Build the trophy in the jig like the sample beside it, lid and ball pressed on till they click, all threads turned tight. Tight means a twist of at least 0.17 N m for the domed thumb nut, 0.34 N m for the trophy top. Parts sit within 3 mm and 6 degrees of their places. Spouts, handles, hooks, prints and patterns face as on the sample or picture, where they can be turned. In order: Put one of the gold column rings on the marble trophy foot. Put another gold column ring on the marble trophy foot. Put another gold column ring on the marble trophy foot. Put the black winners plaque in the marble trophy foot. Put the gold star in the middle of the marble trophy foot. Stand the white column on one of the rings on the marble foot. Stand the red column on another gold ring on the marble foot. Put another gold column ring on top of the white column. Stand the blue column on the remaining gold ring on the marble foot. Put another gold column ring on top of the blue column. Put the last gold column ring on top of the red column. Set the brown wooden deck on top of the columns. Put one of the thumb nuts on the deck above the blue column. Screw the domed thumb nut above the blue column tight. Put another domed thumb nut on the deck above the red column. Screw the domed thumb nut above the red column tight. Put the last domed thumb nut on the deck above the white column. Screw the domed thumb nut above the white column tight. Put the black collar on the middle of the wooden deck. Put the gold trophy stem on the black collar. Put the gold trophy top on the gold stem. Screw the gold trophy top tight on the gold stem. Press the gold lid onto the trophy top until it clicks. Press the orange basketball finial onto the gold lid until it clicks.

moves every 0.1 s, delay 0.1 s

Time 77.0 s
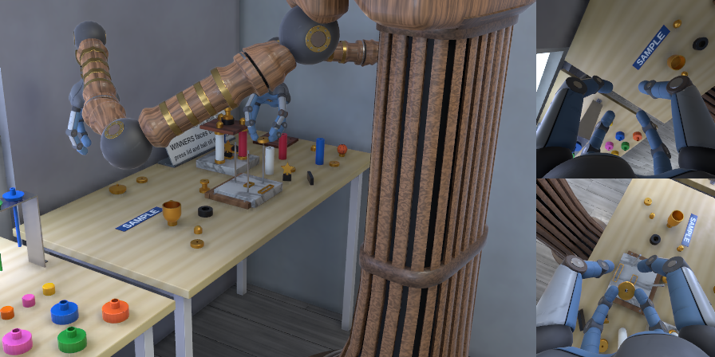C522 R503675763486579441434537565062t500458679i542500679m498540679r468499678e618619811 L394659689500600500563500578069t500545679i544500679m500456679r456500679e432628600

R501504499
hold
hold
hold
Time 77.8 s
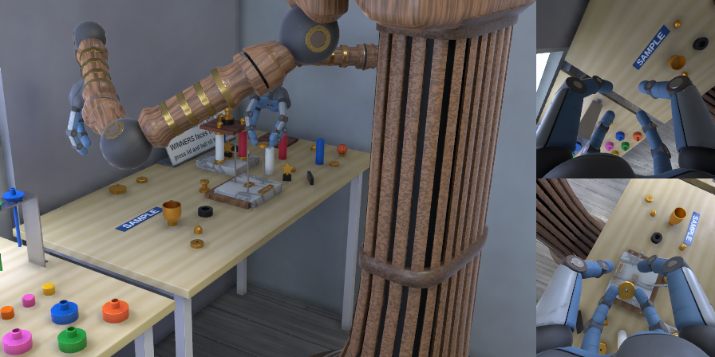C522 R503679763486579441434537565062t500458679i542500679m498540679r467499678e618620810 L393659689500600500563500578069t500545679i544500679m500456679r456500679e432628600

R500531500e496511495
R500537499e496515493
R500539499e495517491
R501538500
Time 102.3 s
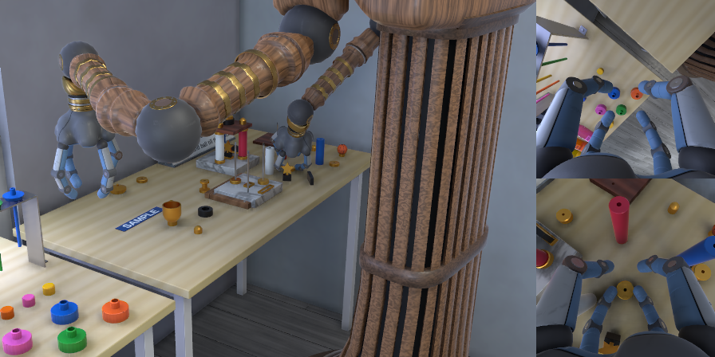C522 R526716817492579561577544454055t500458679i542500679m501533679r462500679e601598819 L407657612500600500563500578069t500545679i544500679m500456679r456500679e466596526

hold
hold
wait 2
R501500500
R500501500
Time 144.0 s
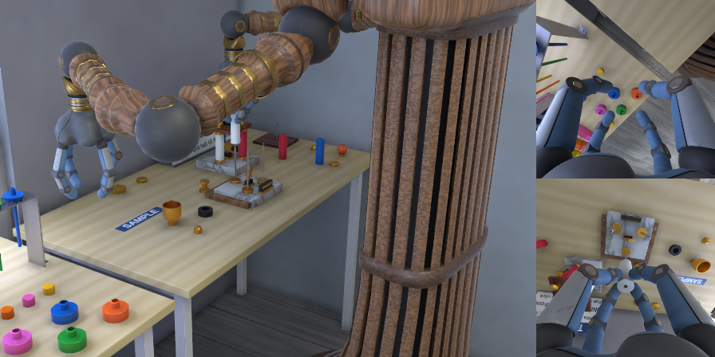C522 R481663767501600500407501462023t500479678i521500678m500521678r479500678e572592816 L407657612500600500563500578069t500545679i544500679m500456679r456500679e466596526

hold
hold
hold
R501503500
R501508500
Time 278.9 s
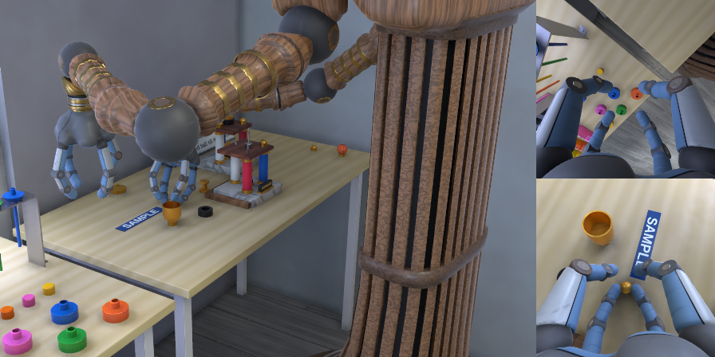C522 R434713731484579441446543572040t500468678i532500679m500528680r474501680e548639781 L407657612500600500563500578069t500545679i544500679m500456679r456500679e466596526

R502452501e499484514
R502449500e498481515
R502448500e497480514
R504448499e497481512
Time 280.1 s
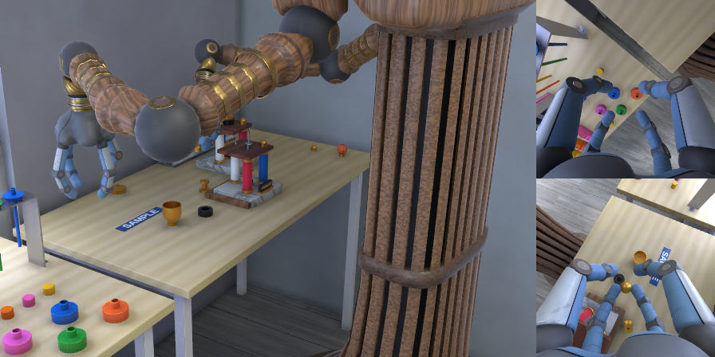C522 R461669726496579439432542560040t500468678i532500679m500528680r474501680e565630798 L407657612500600500563500578069t500545679i544500679m500456679r456500679e466596526

R548495518499487499500e526499510
R545495525499487499500e525496511
R541496530500488499500
R537499531500489499500
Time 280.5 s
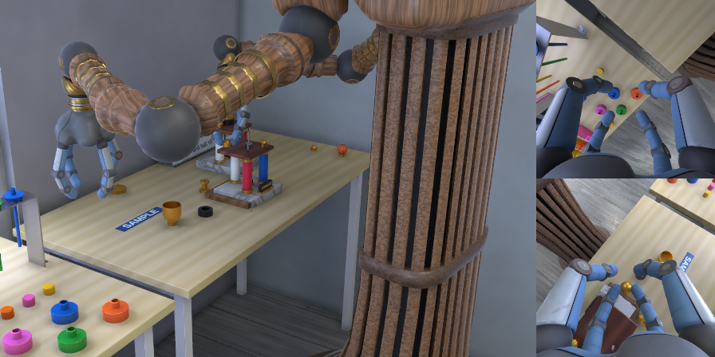C522 R481667735507579439423543547040t500468678i532500679m500528680r474501680e578629803 L407657612500600500563500578069t500545679i544500679m500456679r456500679e466596526

R528506525500491499500
R519512518500494499500
R511515510500496499500
R504514503
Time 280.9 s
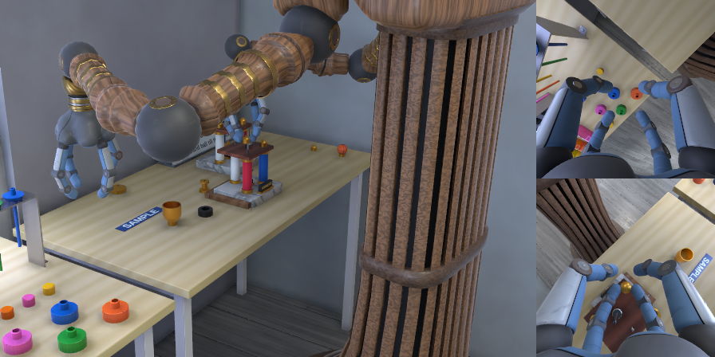C522 R492670745513579440418543538040t500468678i532500679m500528680r473501680e585630804 L407657612500600500563500578069t500545679i544500679m500456679r456500679e466596526

R501508500
R501502500
hold
R502499500
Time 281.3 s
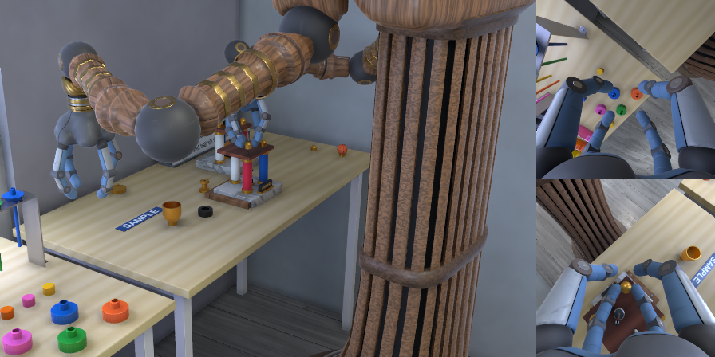C522 R492673745515579440418543537040t500468678i532500679m500528680r474501680e584631804 L407657612500600500563500578069t500545679i544500679m500456679r456500679e466596526

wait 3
R501500501
R500502502
R500504503
R500504502e498497501
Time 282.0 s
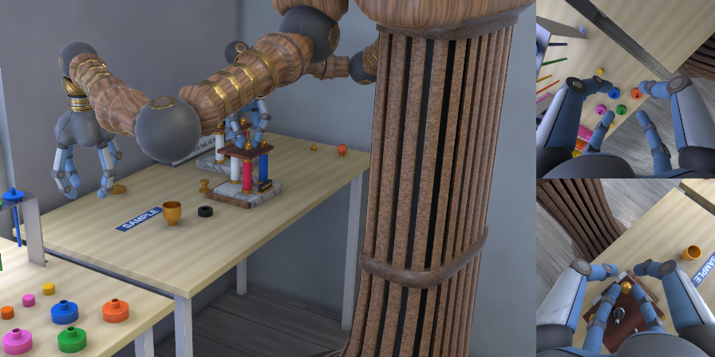C522 R492674746515579440418544537040t500468678i532500679m500528680r474501680e584631803 L407657612500600500563500578069t500545679i544500679m500456679r456500679e466596526

R501504501
R501505501
R502506501
R502505500501500500500
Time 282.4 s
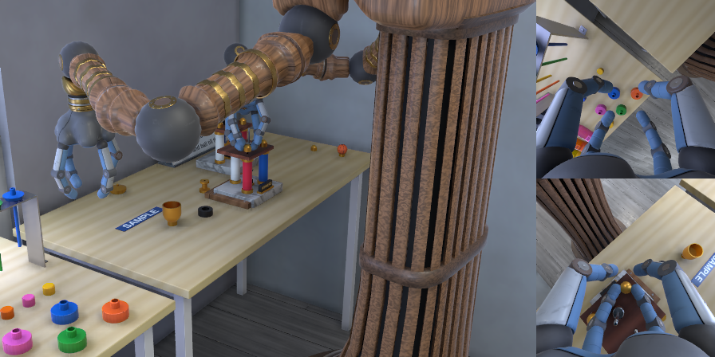C522 R492676746515579440418544537040t500468678i532500679m500528680r474501680e584631804 L407657612500600500563500578069t500545679i544500679m500456679r456500679e466595526

R501505500
R501503500
hold
hold
Rm500507500r493500500
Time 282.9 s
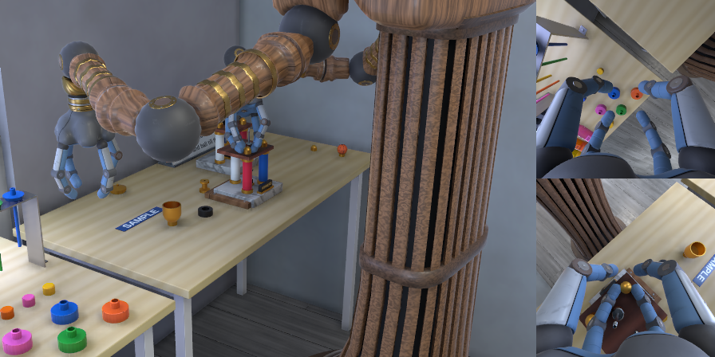C522 R492678746515579441418543538040t500468678i532500679m500528680r474501680e584631803 L407657612500600500563500578069t500545679i544500679m500456679r456500679e466595526

Rm500507499
Rm500507499r493500499
Rm500505500r495500500
Rm500501501
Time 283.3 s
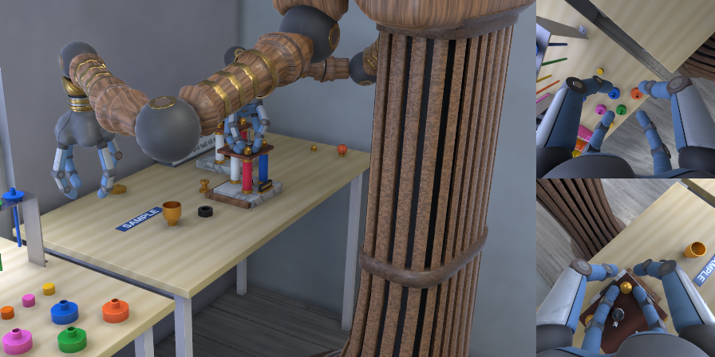C522 R492678746515579441418543538047t500468678i532500679m500534679r467500679e584631803 L407657612500600500563500578069t500545679i544500679m500456679r456500679e466595526

Rr499500501
Rm499498502r500500502
Rm499497502r502500502
Rr502500502
hold
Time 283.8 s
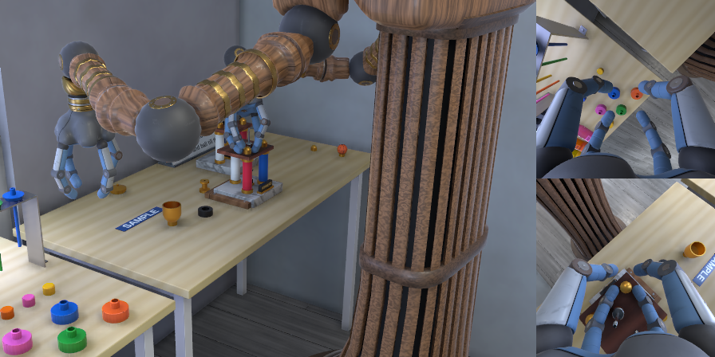C522 R492678746515579441418543538044t500468678i532500679m500531681r469500681e584631803 L407657612500600500563500578069t500545679i544500679m500456679r456500679e466595526

Rm499501499r500501500
hold
Rm500502499r498500499
R501495500m500500501r499500500
R501490500
R502488500501500501500t500498500i502500500m500503500r496500500
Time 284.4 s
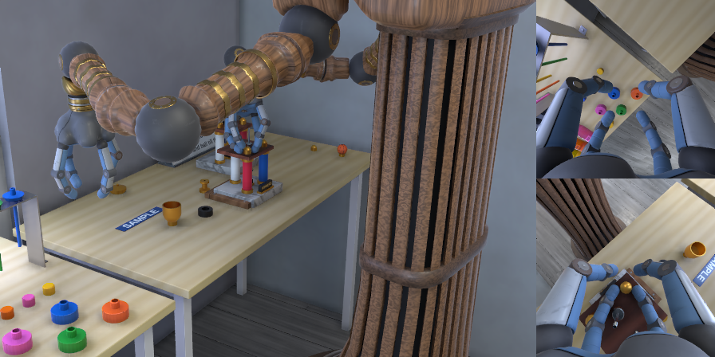C522 R492677746515579441418543538045t500468678i532500679m500532680r469500681e584631803 L407657612500600500563500578069t500545679i544500679m500456679r456500679e466595526

R502489500504500501500t500499500i500499500m500502499r497500499
R501493500508500502500r499500498
R501497499512500502500t500501500i499500500m500500499
R501499498515500503500m500499499
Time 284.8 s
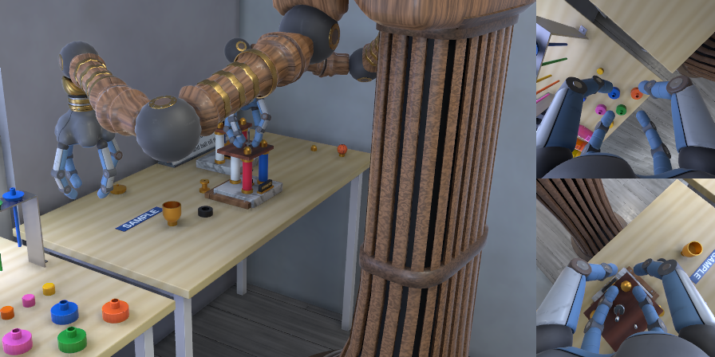C522 R492674746513585448417538541047t500467679i533500679m500534680r467500679e583627806 L407657612500600500563500578069t500545679i544500679m500456679r456500679e466595526

R501499498517500503500
R501499499517500503500e488481508
R502500499517499503500
R502500499517499503500
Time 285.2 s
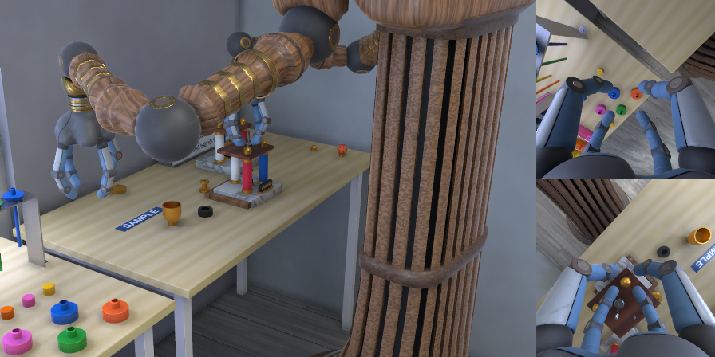C522 R491674746510594468416525548045t500468678i532500679m500533679r467500679e580621808 L407657612500600500563500578069t500545679i544500679m500456679r456500679e466596526

R501500498517500503500
R501500498517500503500
R502500498517499503500e479483501
R501499499515499503500e478474503
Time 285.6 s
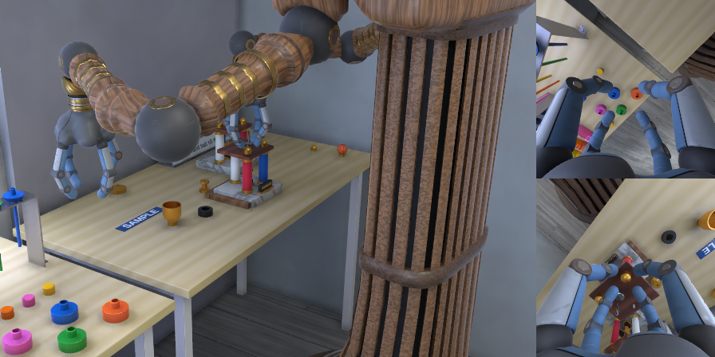C522 R491675746505600497415506552045t500468678i532500679m500533679r467500679e571613809 L407657612500600500563500578069t500545679i544500679m500456679r456500679e466596526

R501500499513500503500e477470503
R501500499510500502500
R502500499506500501500
hold
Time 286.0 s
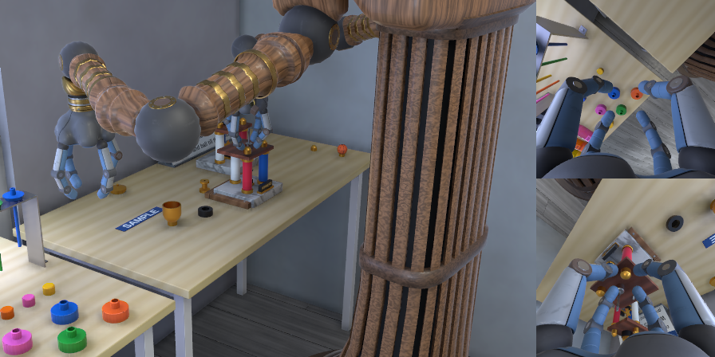C522 R491675747501599514415494552045t500468678i532500679m500533679r467500679e565605810 L407657612500600500563500578069t500545679i544500679m500456679r456500679e466596526

hold
hold
hold
Rt500502500i497500500m500497500r502500500
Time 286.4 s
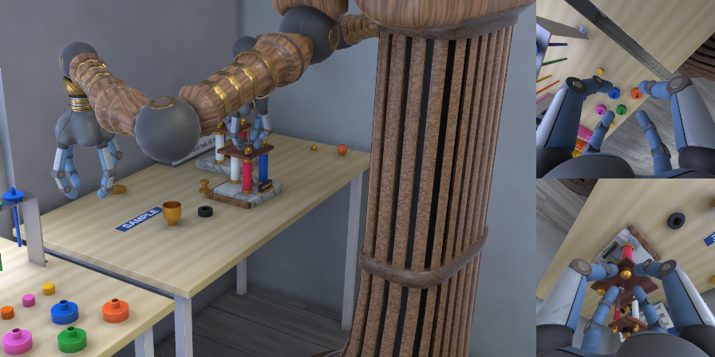C522 R491675747501599515415493552045t500468678i532500679m500533679r467500679e564604810 L407657612500600500563500578069t500545679i544500679m500456679r456500679e466596526

R501500500t500508500i492500500m500492500r508500500
R501501500t500511500i488500500m500488500r512500500
Rt500511500i488500500m500488500r512500500
Rt500511500i487500500m500487500r513500500
Rt500503498i494500497m500494497r505500497
